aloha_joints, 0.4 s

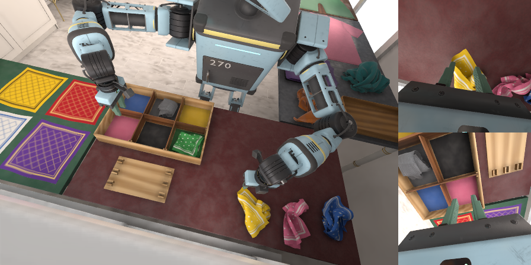R joints 126 75 -99 115 95 -92 -50, 418 -390 214, 0 1 -100, 100 -1 0, 30. L joints 93 31 -75 84 73 -93 59, 554 181 93, 0 1 -100, -16 99 0, 43. Torso joints 447. Base. Camera 785 -43 793, -51 -4 -86, -22 97 9
[1.618, 0.542, -1.309, 1.468, 1.277, -1.628, 1.037, 0.39, 2.196, 1.310, -1.735, 2.010, 1.663, -1.603, -0.864, 0.27, 0.447, 0.000, 0.000, 0.000]

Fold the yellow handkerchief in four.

[1.548, 0.528, -1.321, 1.435, 1.222, -1.557, 1.070, 0.39, 2.196, 1.310, -1.735, 2.010, 1.663, -1.603, -0.864, 0.27, 0.447, 0.000, 0.000, 0.000]
